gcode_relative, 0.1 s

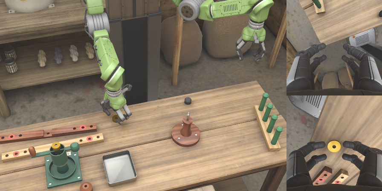R 376 -196 819, 0 0 -100, 86 51 0, 40, tips 18 -28 131, 18 28 130, -18 28 130, -18 -28 130. L 330 410 986, 6 -1 -100, -39 -92 -1, 44, tips 18 30 147, 18 -30 146, -18 -30 146, -18 30 146. Base. Camera 1383 -349 2003, -67 18 -72, 26 97 0

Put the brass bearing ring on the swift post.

T1 G91 G1 X0.2 Y-0.3 Z-5.5 A0.0 B0.0 C0.0 S39.7
T2 G91 G1 X0.0 Y0.0 Z0.0 A0.0 B0.0 C0.0 S44.5
